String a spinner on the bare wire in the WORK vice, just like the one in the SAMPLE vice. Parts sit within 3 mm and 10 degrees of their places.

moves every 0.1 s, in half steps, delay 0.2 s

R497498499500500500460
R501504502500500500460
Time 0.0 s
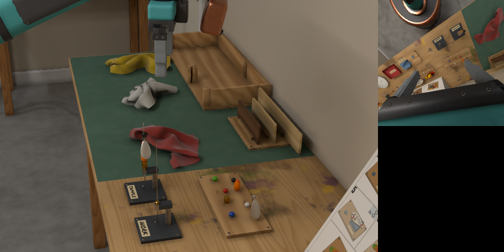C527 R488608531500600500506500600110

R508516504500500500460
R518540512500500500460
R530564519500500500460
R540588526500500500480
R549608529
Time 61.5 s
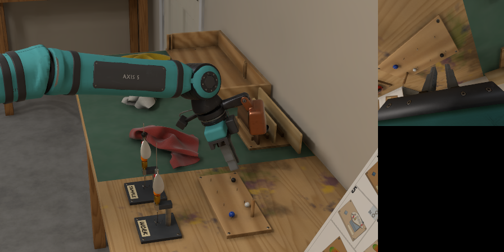C527 R530691574540591495511501599021

hold
hold
hold
R497508499
R497520499
R497530499
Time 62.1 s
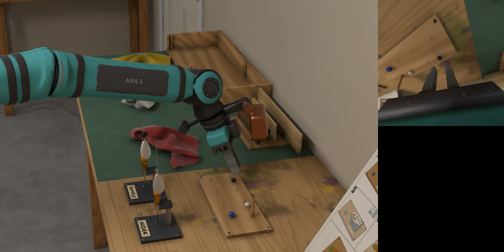C527 R531694575541591496509500600021

R499534498
R499530498
R498524497
hold
hold
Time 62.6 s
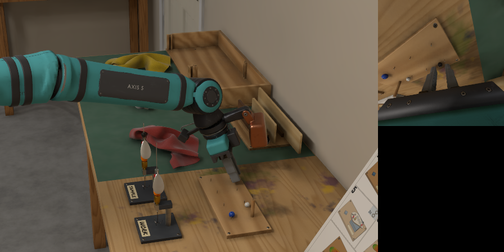C527 R531700576541591496509501600021

hold
hold
R497498499501500502486
hold
hold
hold
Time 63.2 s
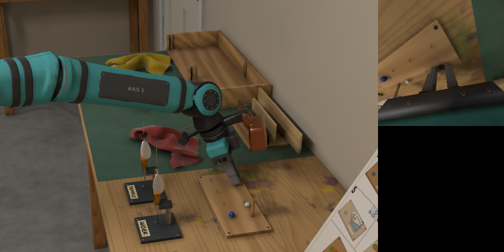C527 R530701575541591496509500600013

hold
R499496498502500499496
hold
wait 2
R499484498
R498468497
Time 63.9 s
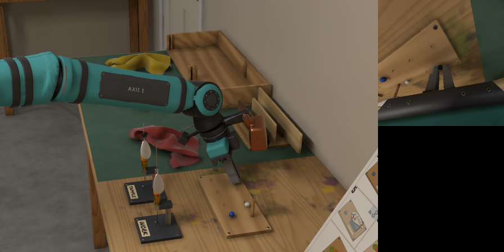C527 R530701576540591497509500600011

R494442495500498500500
R487418487
R472398473499494498500
R458390456499492498500
R442388440500490500500
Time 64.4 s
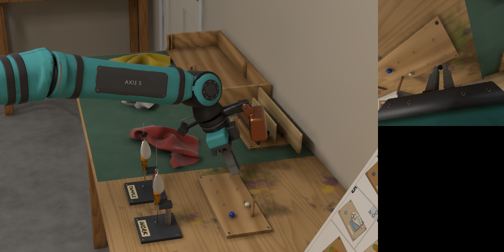C527 R530693575540591497508500600011

R432394432500488500500
R425402425500488500500
R420408421498486501500
R417414417498486501500
R415418415498486501500
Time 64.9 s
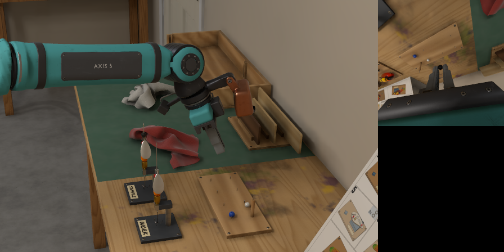C527 R518672563541591500501500600011

R413424412500486500500
R413426412500488500500
R412432410501488502500
R414438413500490500500
R420448421498492501500
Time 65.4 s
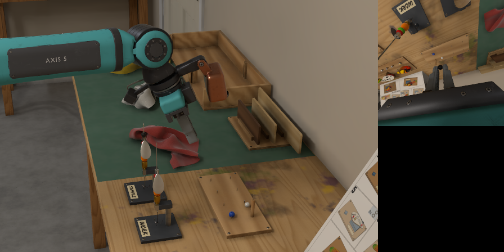C527 R501657546541591504491500600011

R431458434500494500500
R445472448
R461484461500496500500
hold
R488496489
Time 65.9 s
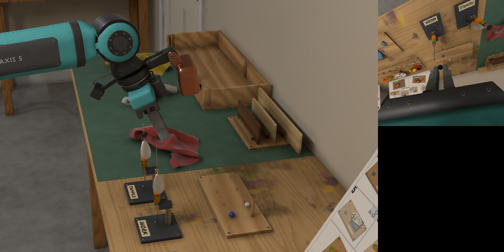C527 R488648532540591506486500599011

R495498496498500501500
hold
hold
hold
hold
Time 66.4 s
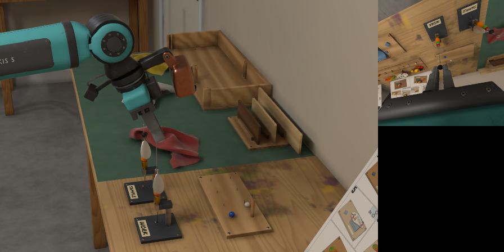C527 R486648530540592506486500599011

hold
R497502499
R497506499
R497510499
R497510499
R497512499
R497510499
R497508499
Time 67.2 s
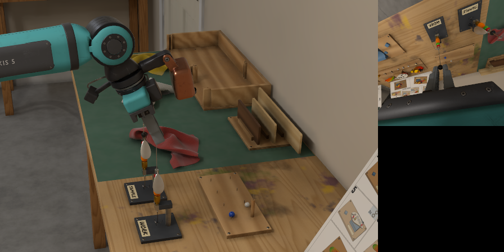C527 R486649530540592505486500599011

hold
hold
hold
R497512499
R497526499
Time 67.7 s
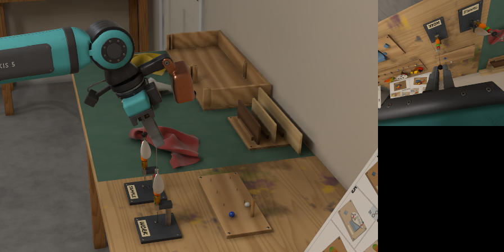C527 R486651530540592506486500599011

R497544499
R497554499
R497554499
R497550499
R497538499
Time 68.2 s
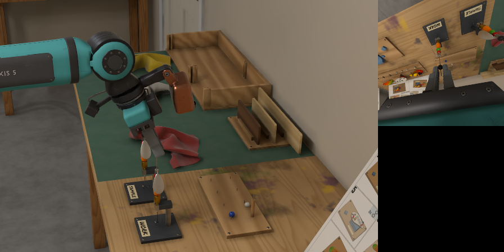C527 R486658530540592505486500599011

R497530499
hold
hold
hold
hold
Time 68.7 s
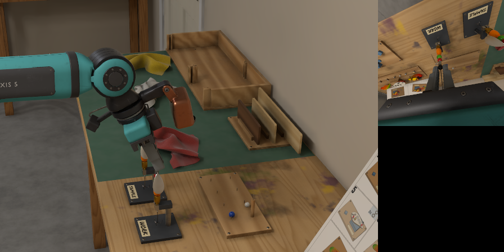C527 R486665530540592506486500599011

R497498499500500500515
hold
hold
hold
hold
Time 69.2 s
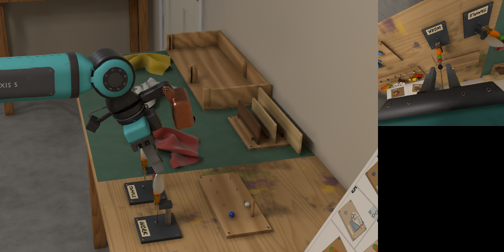C527 R486665530540592506486500599026

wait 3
R498498501
hold
hold
R494486499500500500540
R487472499
R476446497
R465424495
R454402493
R449388493
